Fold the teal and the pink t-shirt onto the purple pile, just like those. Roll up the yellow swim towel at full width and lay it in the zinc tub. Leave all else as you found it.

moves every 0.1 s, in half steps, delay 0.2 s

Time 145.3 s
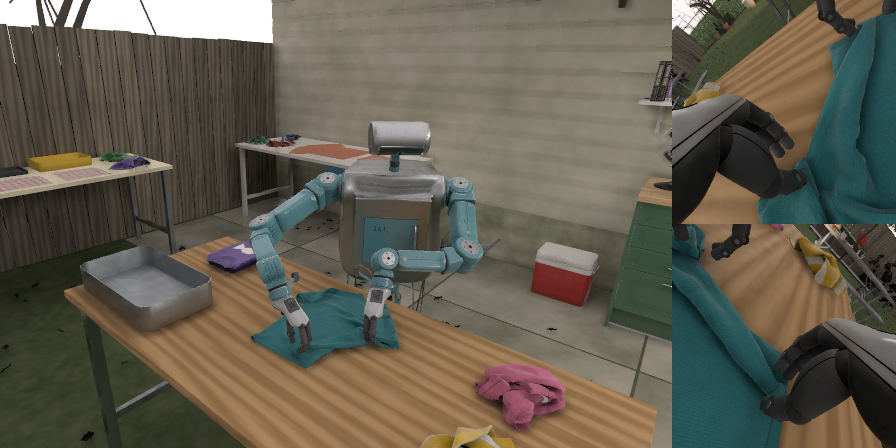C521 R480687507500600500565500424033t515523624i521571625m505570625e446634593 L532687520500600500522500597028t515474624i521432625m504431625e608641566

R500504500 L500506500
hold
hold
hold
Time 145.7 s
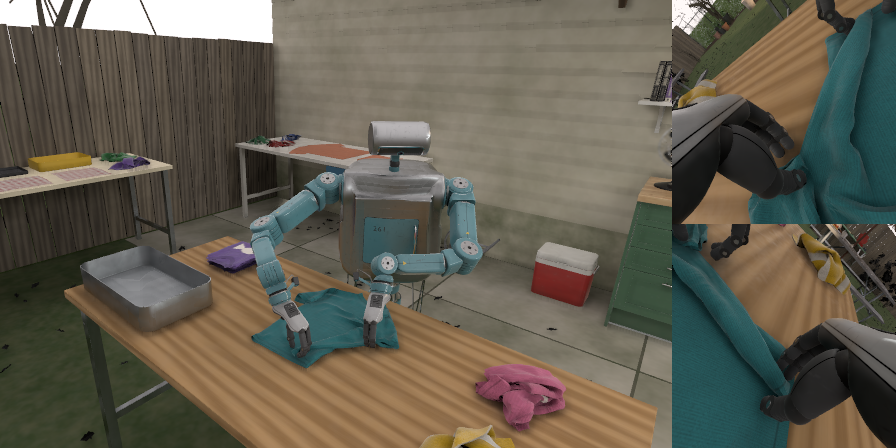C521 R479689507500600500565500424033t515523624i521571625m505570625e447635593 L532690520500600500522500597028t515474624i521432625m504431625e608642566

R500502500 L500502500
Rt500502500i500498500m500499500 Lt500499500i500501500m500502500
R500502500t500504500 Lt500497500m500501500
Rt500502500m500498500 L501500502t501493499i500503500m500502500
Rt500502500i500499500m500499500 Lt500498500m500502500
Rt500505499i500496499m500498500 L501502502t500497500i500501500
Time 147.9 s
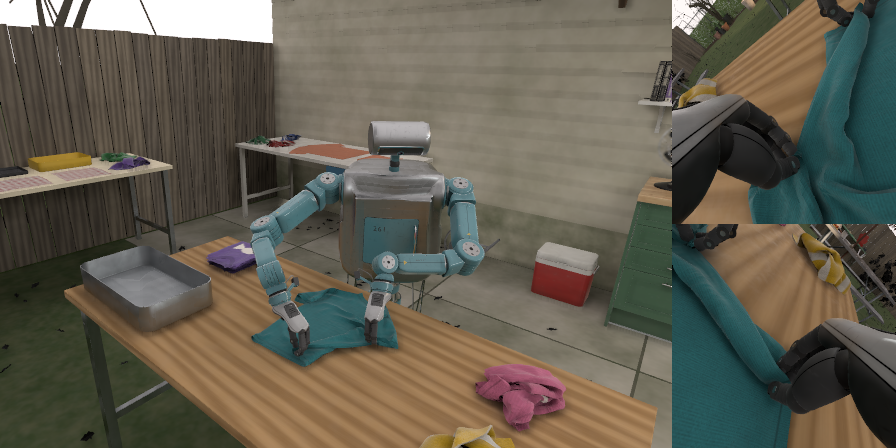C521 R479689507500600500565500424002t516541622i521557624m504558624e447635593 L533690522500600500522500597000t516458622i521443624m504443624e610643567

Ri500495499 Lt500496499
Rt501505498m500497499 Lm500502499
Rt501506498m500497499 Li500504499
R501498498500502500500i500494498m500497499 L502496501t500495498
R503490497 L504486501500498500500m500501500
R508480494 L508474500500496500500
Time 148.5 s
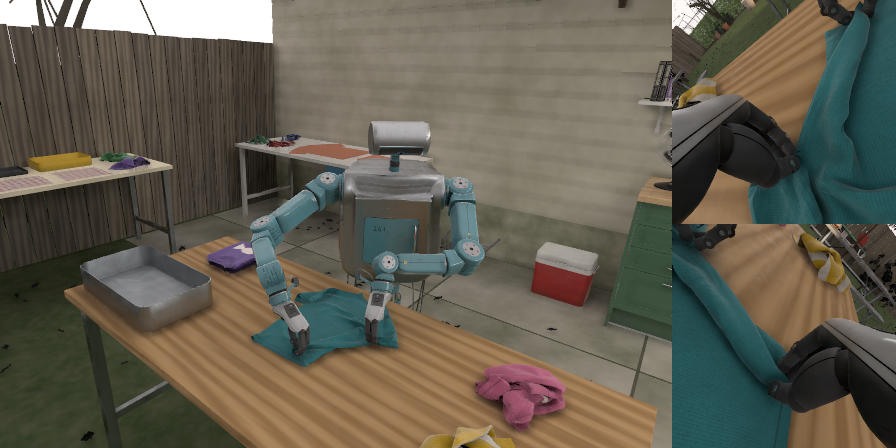C521 R479689507500600500565500424001t516541623i521557625m504557624e447635593 L533690523500600500522500597000t516458622i521443624m504444624e610643567

R511472491500502500500 L514464502500496500500
R516468488 L522460502500496500500
R519470485500504500500 L529460502501494498500
R520476481500506500500 L532468503501494498500
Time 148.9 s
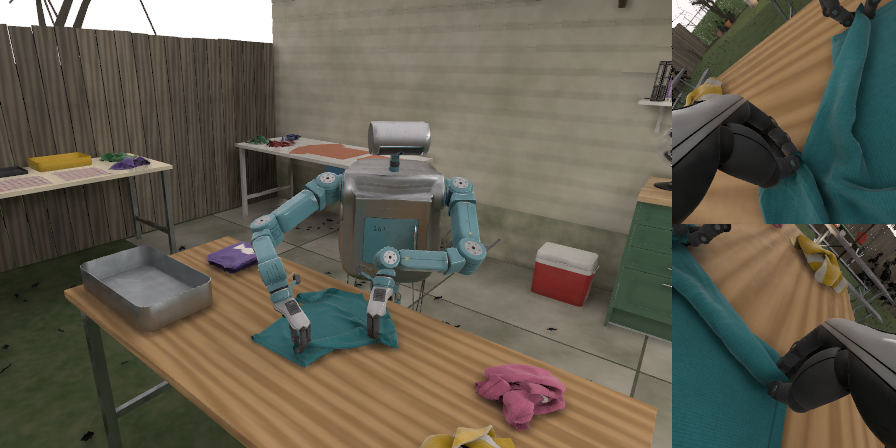C521 R482684505500600500564500423001t516540623i521556625m504557624e447633591 L536683523500600499520501598000t516458622i521443624m504444624e613641565

R523486478500506500500 L536480506500496500500
R528490477500506500500 L542488506502496501500
R529492473500506500500 L550492507502494501500e544496499
R531496474498508499500 L554494508500494500500
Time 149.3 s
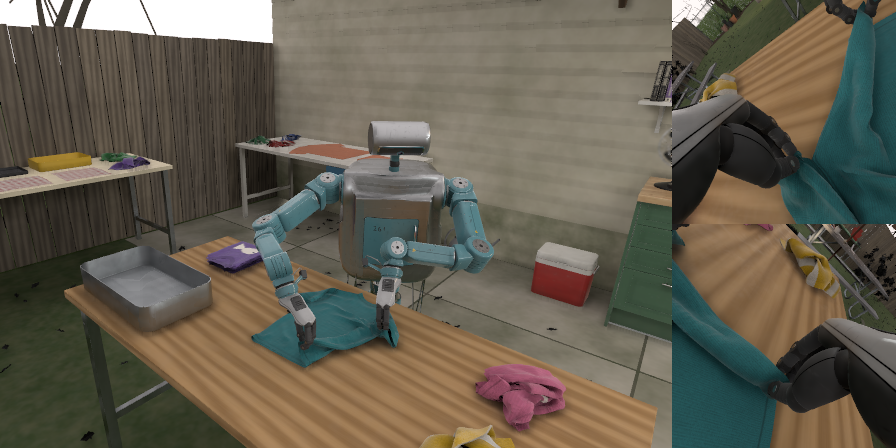C521 R486680501500600500561500421001t516540623i521556625m504557624e451632587 L543678524500600499517501599000t516458622i521443624m504444624e619640565

R533496472498508499500 L554496508500496500500
R533498474500508500500 L552498509500496500500
R531500474500508500500 L549500510501496498500
R528506475500508500500 L545506509m500501500
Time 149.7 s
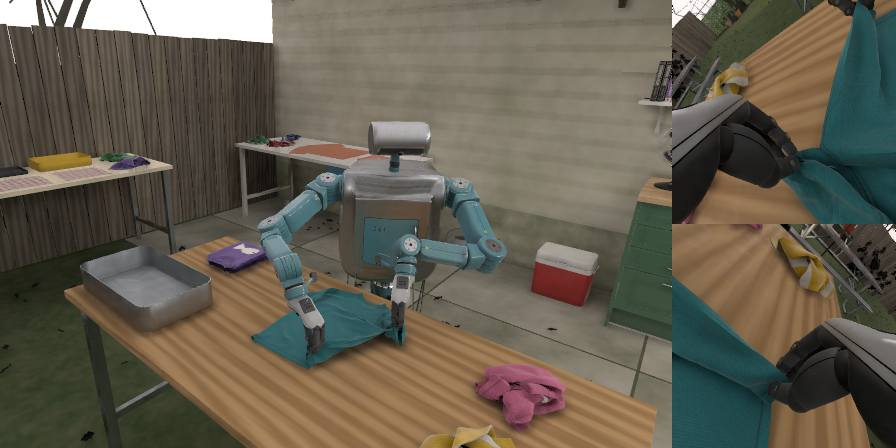C521 R493679495500600500556500417001t516540623i521556625m504557624e458631582 L554677525499600500513500599000t516457622i521443624m504444624e630640566

R528510477499506502500 L543514509500498500500
R528518477499506502500 L541524508500496500500
R527524479498506499500t501507498 L541530508
R525528480498506499500 L538534507
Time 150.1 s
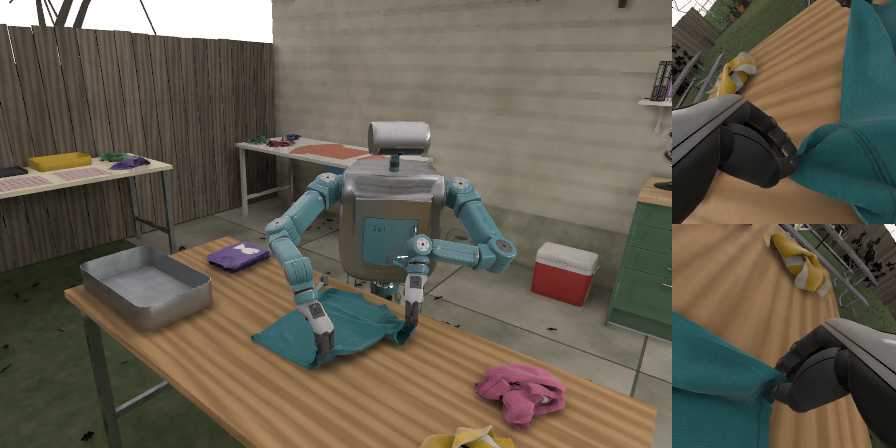C521 R499681490500600500552500415001t515540623i521556625m504557624e465631578 L564679527500600500511500599000t516457622i521443624m504445624e639642569

R520528483500506500500m500497499 L531534509502498501500e530506517
R517522486 L525530507
R511516491500504500500 L517522505
R506512493 L510514503
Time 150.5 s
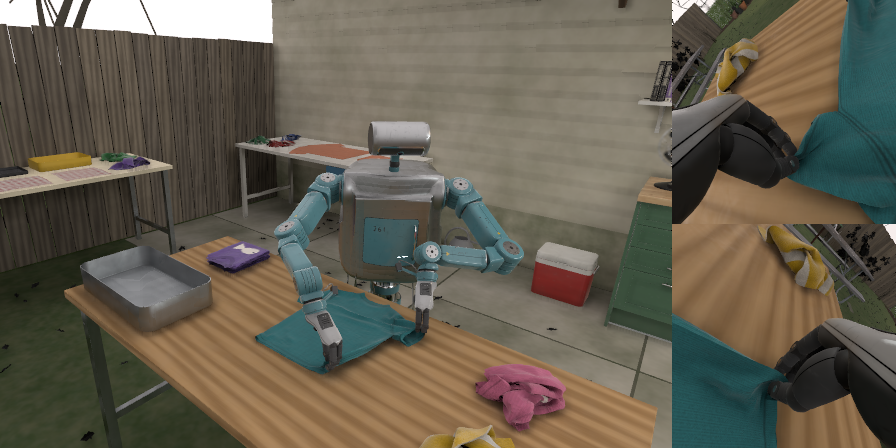C521 R503686486500600500548500412001t515541623i521556625m504557624e472632575 L571686529500600500509500600000t516457622i521443624m504445624e645644573

L504506501
hold
hold
hold
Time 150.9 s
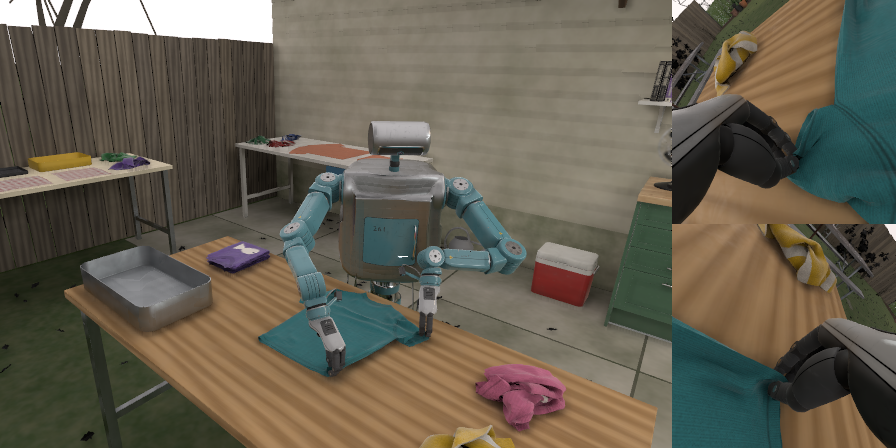C521 R505688485500600500547500412001t515541623i521556625m504557624e474633574 L573688530500600500509500600000t516457622i521443624m504445624e646645574

R500498500 L498490501499502498500
R500496500498498499500 L495478503499504498500
R499494502 L489462507501508498500
R498492501498496499500 L486452511501512498500
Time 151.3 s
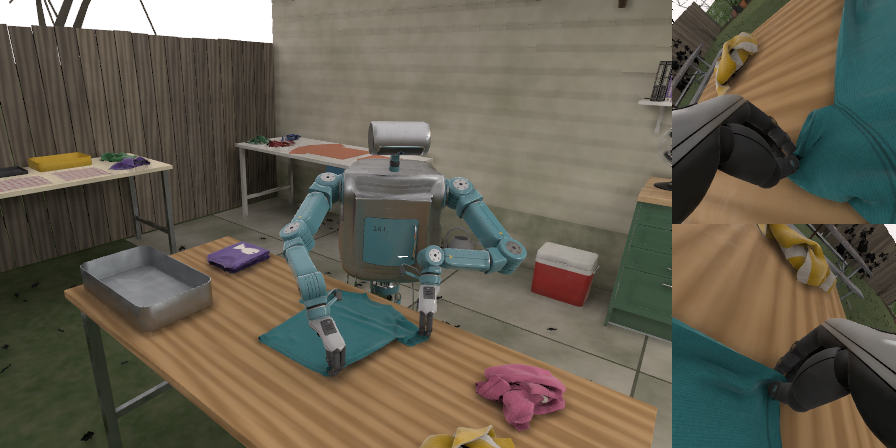C521 R505688485500600500548500412001t515541623i521556625m504557624e474633575 L572686530501600500510500599000t516457622i521443624m504445624e646644573

R498490501497494497500 L481446513499516496500
R498490501495494496500 L478446517499518496500
R497492503495494496500 L473448519499518496500
R497490503493494496500 L473454521499520496500e485472481
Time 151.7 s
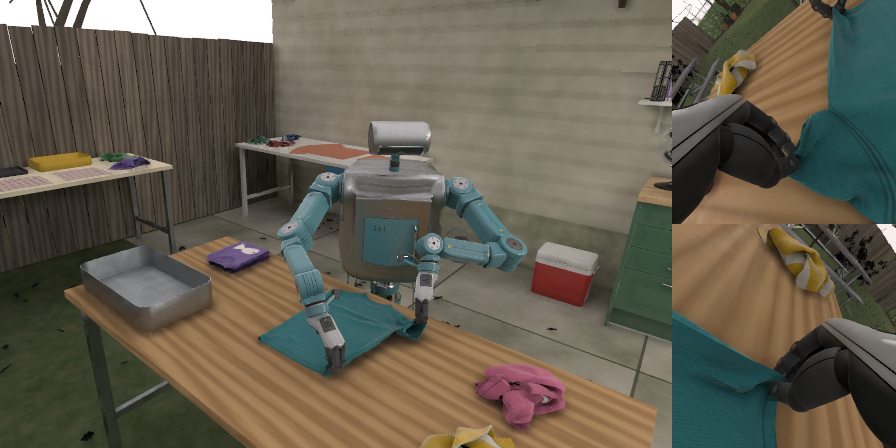C521 R504686485502600497551497414001t515541623i521556625m504557624e472633575 L569675533503600499521500598000t516457622i521443624m504445624e644640570

R496490505493494496500 L470460524499522496500
R494492507493494496500 L467466528499522496500i500505499
R492492506493492494500e476500512 L460468530499524496500
R489492507492492493500e473502513 L455470533498526493500
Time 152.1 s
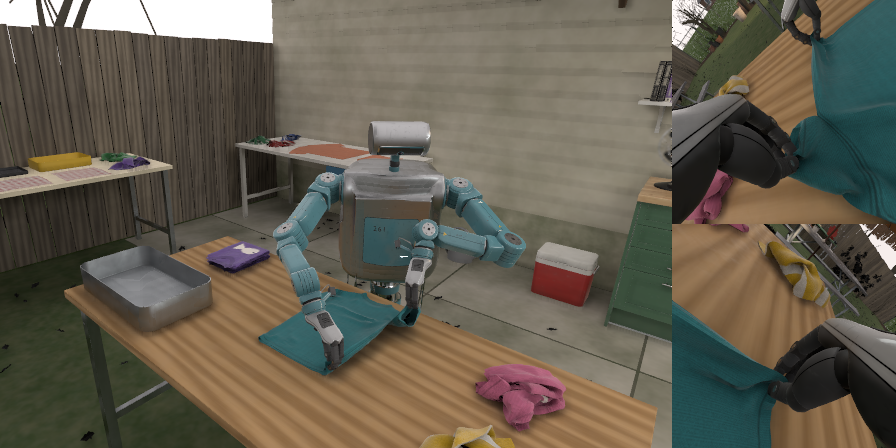C521 R504684486505600492554491416001t515541623i521556625m504557624e467634578 L563667538506600498536500593000t516457622i521443624m504445624e640635566

R489490507490492493500 L454472536498528493500m500501499
R489492509488492492500 L451476540497528495500
R489496509490492491500 L451482540497528495500
R489498509490492491500 L451488538497530495500
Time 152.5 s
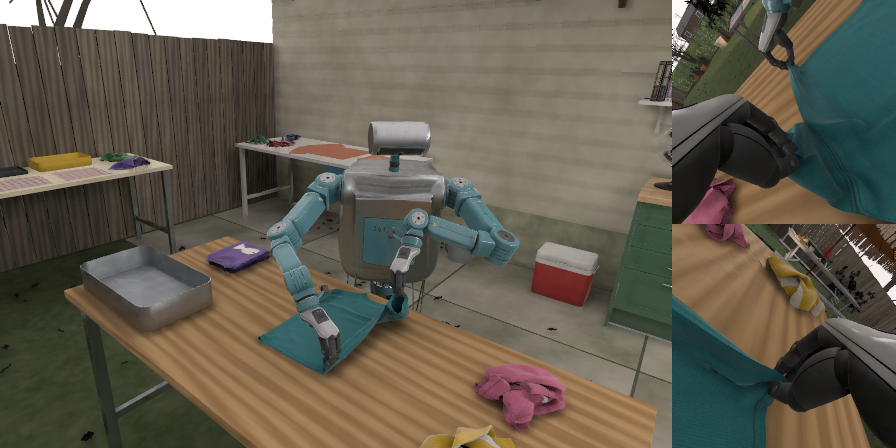C521 R502682488510598485558482421001t515541623i521556625m504557624e462636581 L553661545510599494553500585000t516457622i521443625m504445624e632631563

R486500511488492490500 L453498538497530497500
R486500511488492490500 L453506540497528497500
R484504512488492490500 L451514540497528497500
R484506512489492488500 L451518538497530497500e465500498
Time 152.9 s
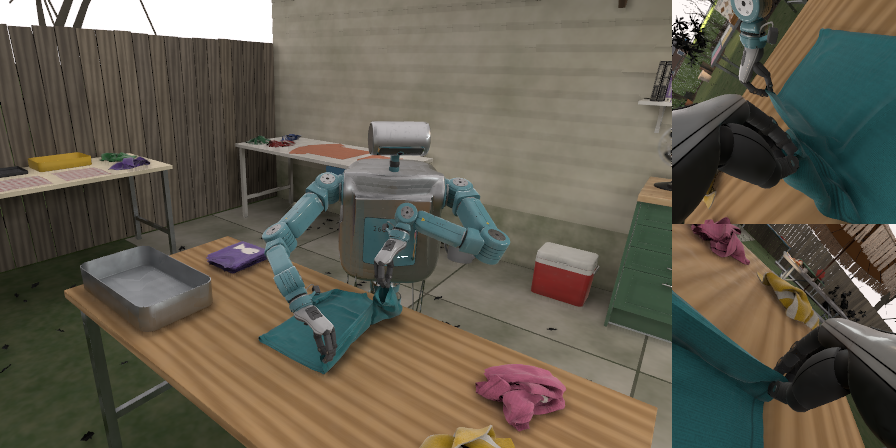C521 R499682490519596477562470427001t515541623i521556625m504557625e458639585 L541660554511599489572500570000t516457622i521443625m504445624e624631562

R484506512487492488500 L453524538497530497500
R486504511487492488500 L456528537494530498500
R487506509488494490500 L461530534496528499500
R487508509490494491500 L466532530496526499500
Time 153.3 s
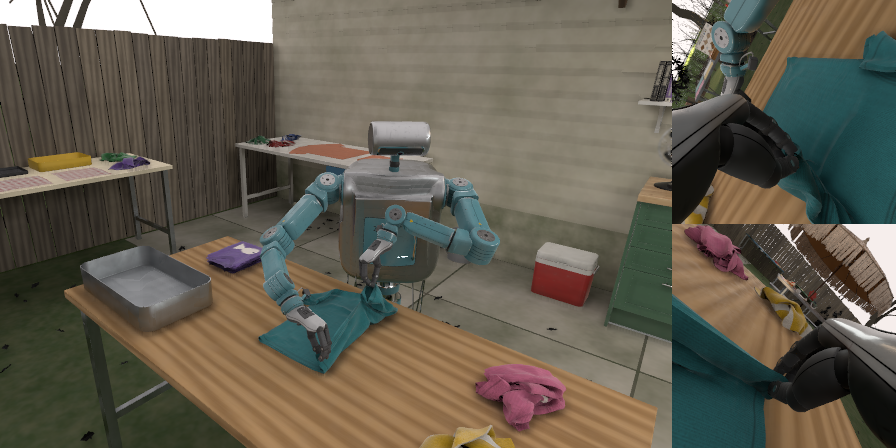C521 R496683492527592471563460433001t516541623i521557625m504557625e455644590 L533665561511598484584500554000t516457622i521443625m504445624e617632562

R489510509492496491500 L469538526496524499500
R491510508492496491500 L472542525496524499500
R491512508492496491500 L475548522496524499500
R491514508492498491500 L478554518496522499500
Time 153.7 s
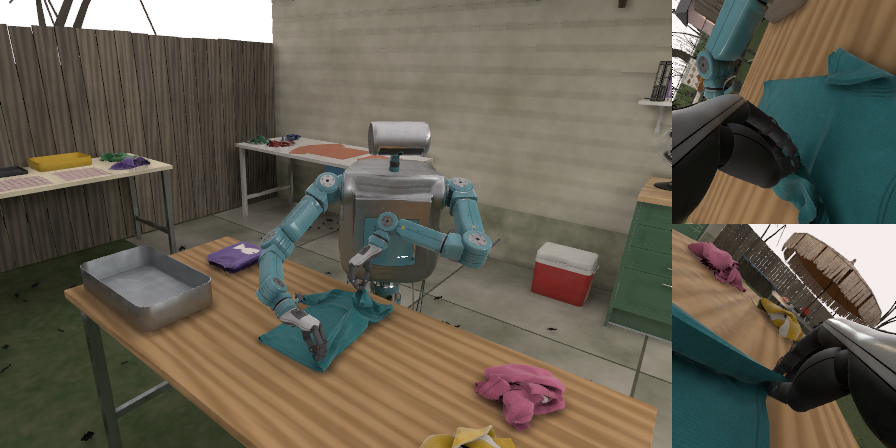C521 R494684493534588466562452438001t516541623i521556625m504557624e455648593 L526672567509597479592500538000t516457622i521443625m504445624e613635563

R492512506493498494500 L483552516496520499500
R494510505493498494500 L486548512498516499500
R497508503 L491536508498512499500e498510506
R498506501499500498500 L494526505500508500500e499504502
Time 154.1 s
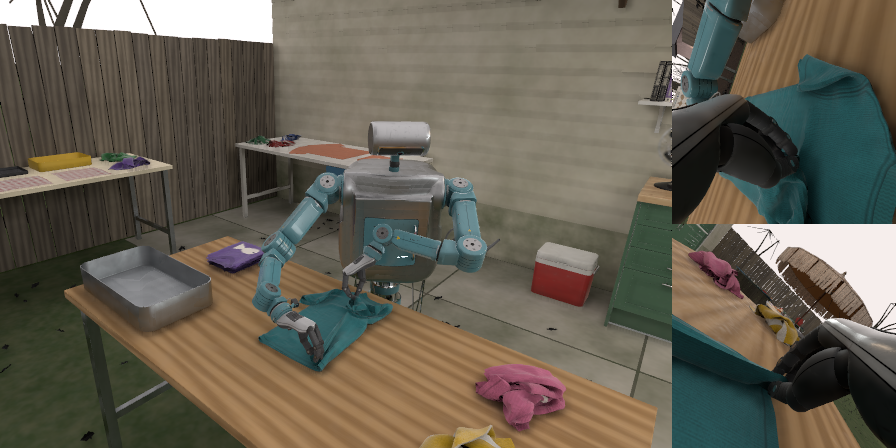C521 R493686495539584462560445442001t516541623i521556625m504557624e456651595 L522683570506597475597500524000t515457622i521443625m504445624e612640565

R498502499 L497514503
R500502500
hold
hold
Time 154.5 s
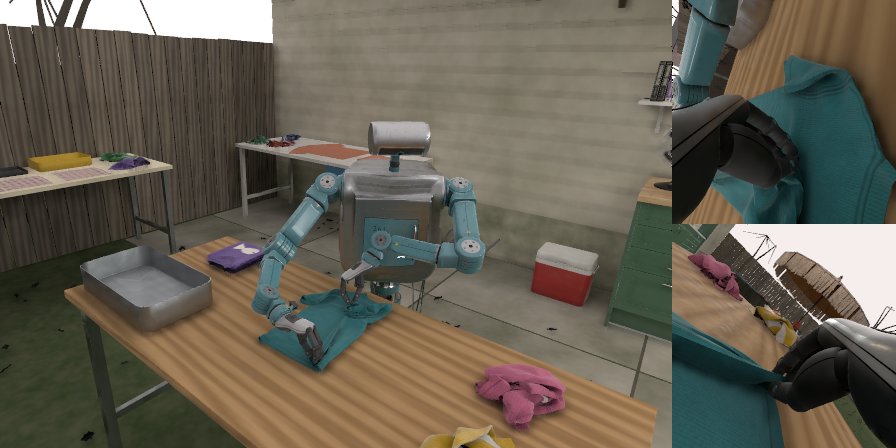C521 R493687495540583461560444442001t516541623i521556625m504557624e457652595 L521687571505597475598500521000t515457622i521443625m504445624e612641565

hold
R501496498501500502500 L502488494500496500500
R503492497503500505500 L504474487502490501500
R506488493506502508500 L508456479504484501500
R508488494510502509500 L512446472508480502500
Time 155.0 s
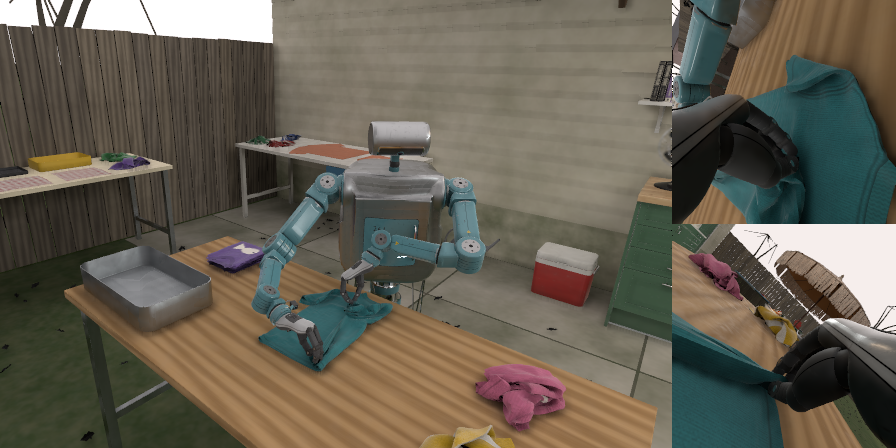C521 R493687494539584462561446442001t516541623i521556625m504557624e456651595 L521684570506597476597500524000t515457622i521443625m504445624e612640565

R511486493512502510500 L516440467508476502500
R511486491513504512500 L519440464508472502500
R514488489512506514500 L524446461507470504500
R514490489513506512500 L531456459507470504500
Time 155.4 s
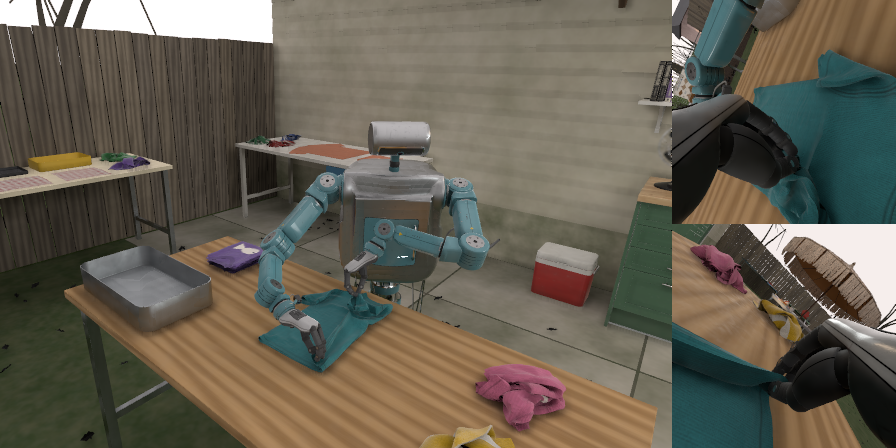C521 R495684493532590469563455437001t515541623i521556625m504557624e455647592 L525672563508598482592500540000t515457622i521443625m504445624e613635563

R514492488511506512500 L536462456505470504500e525478493
R514492488511508512500 L538464455505470504500
R516494488513508512500e509470478 L541468454505470504500
R516496488513508512500i500494498e512470474 L545474453505468504500
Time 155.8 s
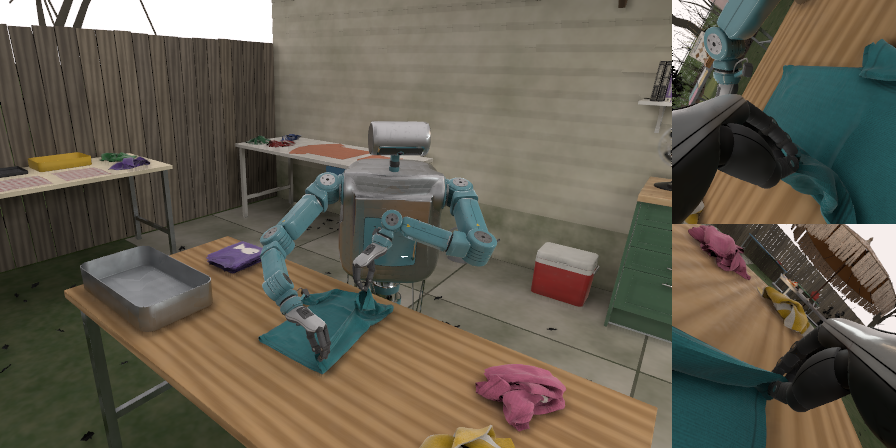C521 R497682491522594475563467430001t515541623i521556625m504556624e456641588 L532664555508599489580500559000t515457622i521443625m504445624e618631561

R516496488514508510500t501508497 L548482452505468504500
R515498490512510510500 L549490454505470504500
R515500490512510510500 L549500454505470506500
R514504489512508510500 L551510455504468507500
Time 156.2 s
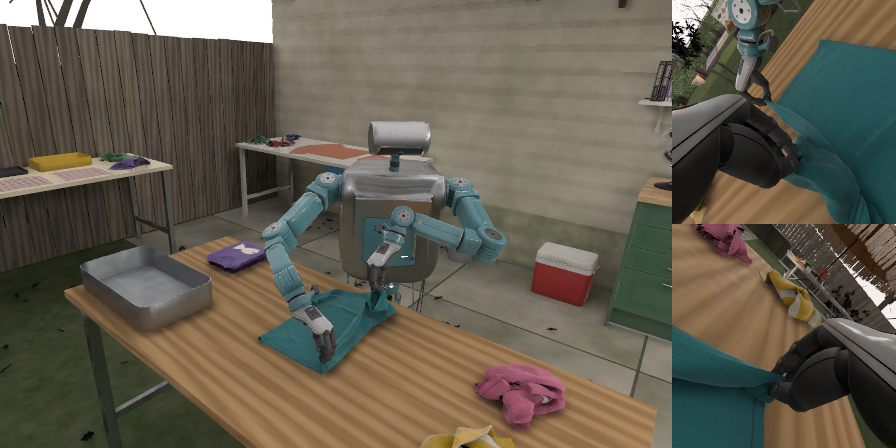C521 R500682489513598483561479423001t515541623i521556625m504556624e460636583 L541659545507600495565500576000t515457622i521443625m504445624e625630561

R514506489510508507500 L553520453504468507500
R511508491510508507500 L553528453503468505500
R509510490510508507500 L551532455503470505500t501495499
R511510493508508507500 L550536458501470504500
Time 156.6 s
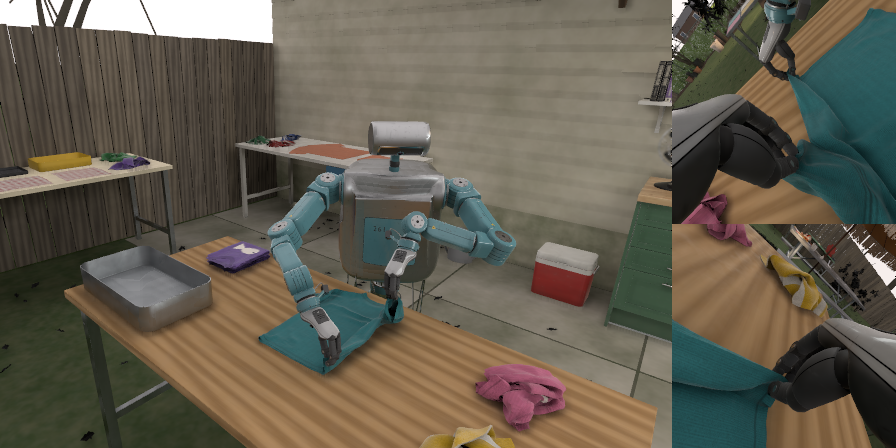C521 R502683487506599491557489418001t515541623i521556625m504556624e465633578 L552663535503600499545500589000t515457622i521443625m504445624e634633564

R509510492507508506500 L544540463501472502500e527514514
R508510494507508504500 L539544468499474502500m500502500e519514512
R507512496505508504500 L536552471500476500500t501495498i499506498e515520513
R506512495505508504500 L535560475500478500500e512526514
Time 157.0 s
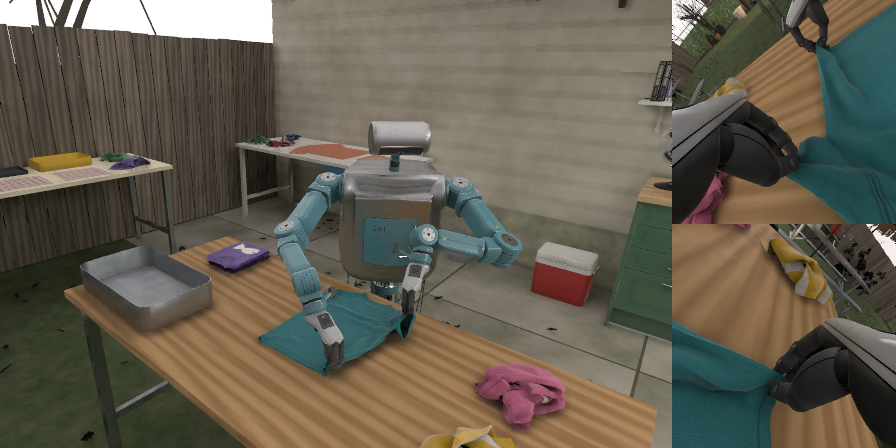C521 R504685486502600497552496415001t515541623i522556625m504556624e471632575 L562671527500600500526500597000t515456622i521443625m504445624e639636567

R504508495503506503500 L529560479498480499500
R503508497 L522554483498484499500
R503508497502502501500 L514542489500490500500t501494498
R502506499502502501500 L510530495500494500500
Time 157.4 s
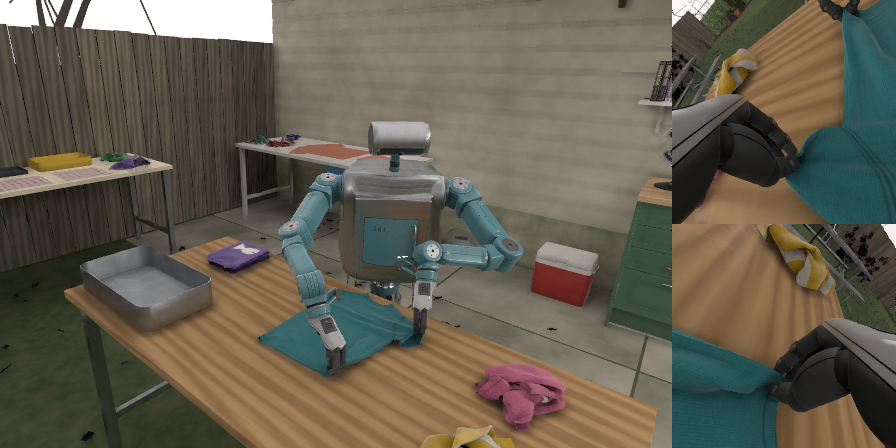C521 R505688485500600499548499412001t515541623i522556625m504556624e474632574 L568685522500600500511500599000t515457622i521443625m504446624e641642570

R502502499500502500500 L505516497500496500500
L502506499
hold
L500500500
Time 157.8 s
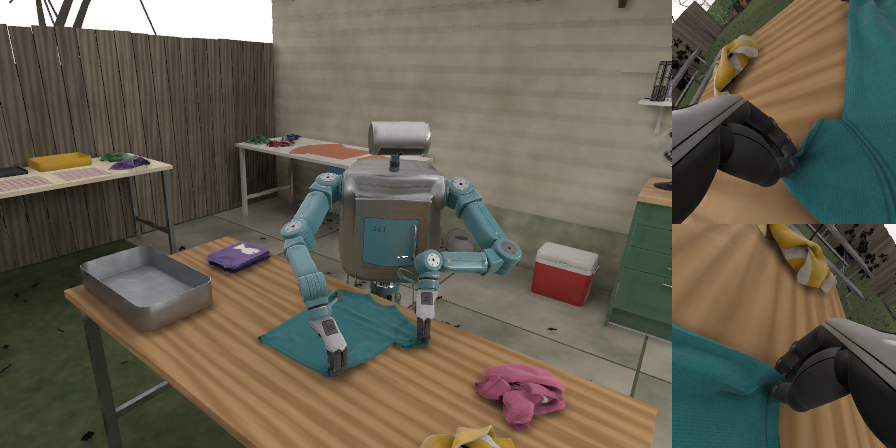C521 R506688485500600500547500412001t515541623i522556625m504556624e475632574 L569688521500600500508500600000t515457622i521443625m504446624e641644571

hold
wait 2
R500498500 L498490501
R500496500500498500500 L494478505500498500500
R498492501498496499500 L489464507500496500500
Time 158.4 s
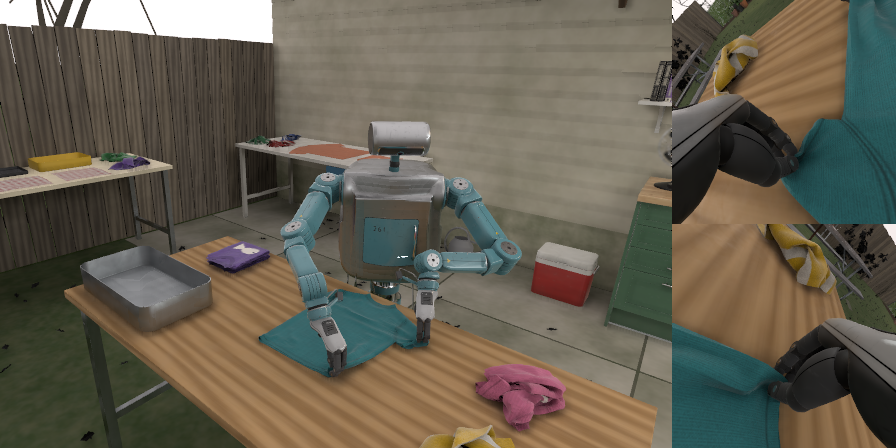C521 R506688485500600500547500412001t515541623i522556625m504556624e475632574 L569687522500600500509500600000t515457622i521443625m504446624e641644571

R498490501497496497500 L484454512500494500500
R497490503495494496500 L478448517500492500500
R497490503495494496500 L476448518500492500500e474478482
R497490503493494496500 L473452521500492500500
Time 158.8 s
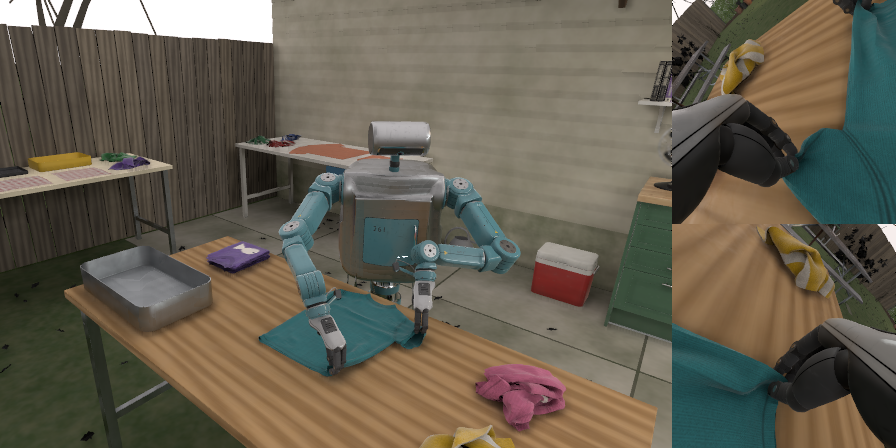C521 R505686485501600498550497413001t515541623i522556625m504556624e473632575 L566678524500600500504500600000t515457622i521443625m504446624e638641568

R494490505493494496500 L470458524500492500500
R494492507493492496500 L467464528500490500500
R492492506492492493500 L462466530500490500500
R491490508492492493500 L457468533501490498500e448480485
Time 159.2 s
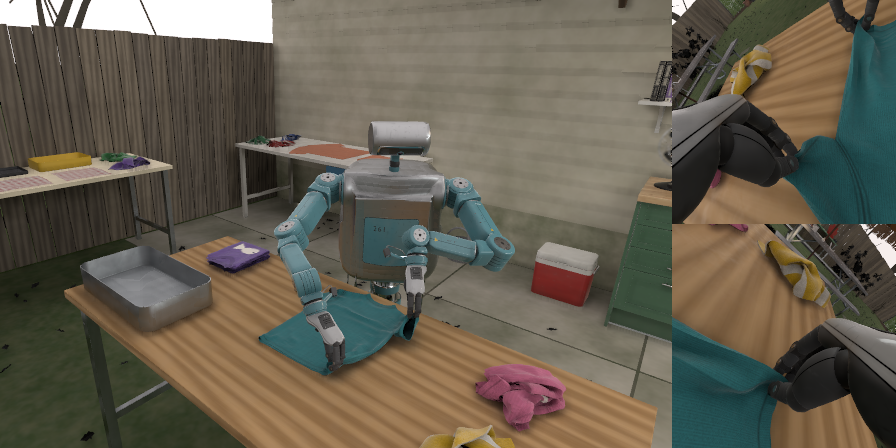C521 R504684486504600493554491416001t515541623i522556625m504556624e468633577 L560669529500600500498500600000t515457622i521443625m504446624e630638565

R487490509490492493500 L452472536502490499500e449462481
R486494511490492493500 L451476538502490501500e449454481
R486494511490492491500 L451482540500490500500e448454485
R486496511488492490500 L451490540500490500500e447454488
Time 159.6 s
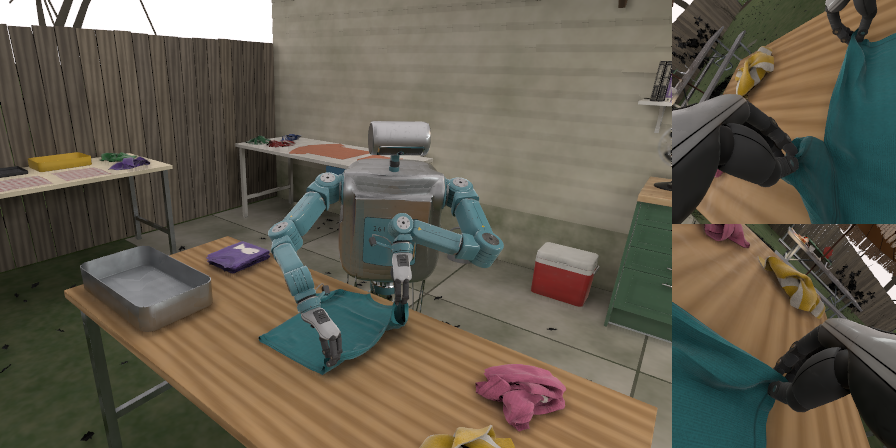C521 R502682487510598486558482421001t515541623i522556625m504556624e463635580 L550663537500600500491500600000t515457622i521443625m504446624e619631561

R486498511488492490500 L453496538500490500500e446456492
R486502511488492490500 L451504538500490500500e444460498
R485504510488492490500 L451512540502490501500e441464501
R484504512486492490500 L451520540502490501500e440468505
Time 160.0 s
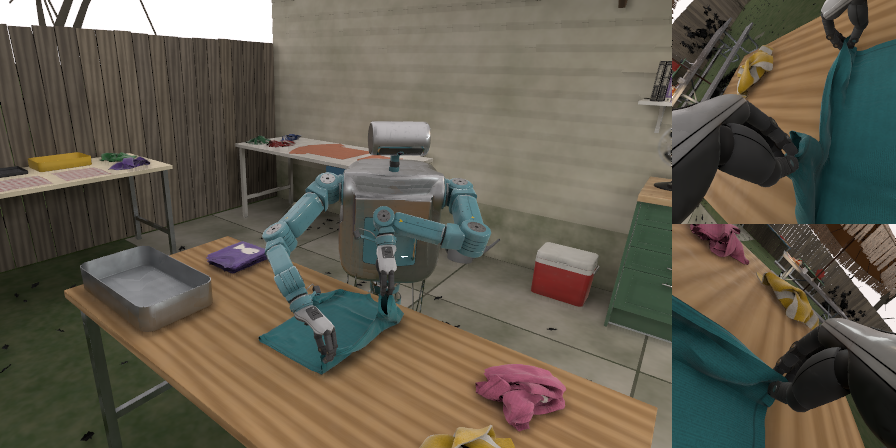C521 R499682489519596477561470427001t516541623i522556625m504556624e458639585 L539662546500600500482500598000t515457622i521443625m504446624e608622560

R484508512487492488500 L453524538500490500500e441474510
R486506511489492488500 L456526535500492500500e444490515
R488508511489492488500 L461530532500492500500e451510517
R488510511489494488500 L466536530500492500500e457522519
